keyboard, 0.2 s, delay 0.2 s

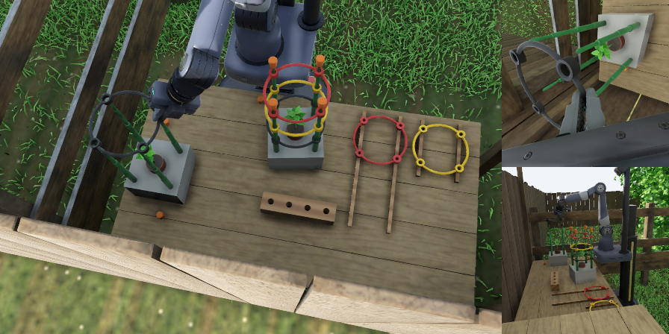R -309 966 484, -60 79 -8, 79 61 11, 7. Base. Camera 2087, -8 94 33, 100 8 0

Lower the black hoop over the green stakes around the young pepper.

> a2 f2 x7
